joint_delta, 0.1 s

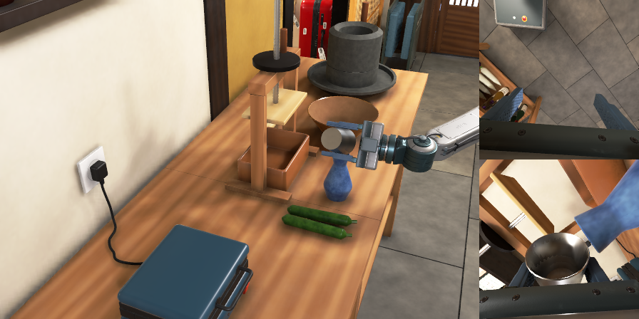R joints -16 40 105 -59 -48 41, 520 -583 180, 79 -62 4, 36 40 -84, 61. L joints -19 144 122 130 -47 26, 450 378 386, 0 0 -100, 0 100 0, 110. Torso joints 826. Camera 1072 310 789, -28 -79 -54, -94 35 -2

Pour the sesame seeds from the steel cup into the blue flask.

R556462493586516284490 L499500499501500499500
